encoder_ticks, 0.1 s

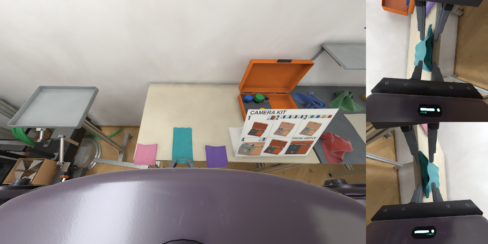R joints -2 35 -97 93 67 -2 -54, 260 -33 20, 86 40 -33, 36 -1 93, 23. L joints 4 36 -106 93 71 -5 -50, 261 45 20, 85 -42 -33, -36 1 -93, 23. Torso joints 833. Base. Head 0 60. Camera 118 0 727, 50 0 -87, 0 -100 0
2021,2441,948,3107,2812,2025,1437,23,2099,2461,847,3110,2854,1988,1476,23,833,0,0,2048,2049,2733

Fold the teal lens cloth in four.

2017,2438,948,3098,2814,2030,1441,20,2091,2453,849,3095,2862,1995,1479,20,833,0,0,2048,2049,2733
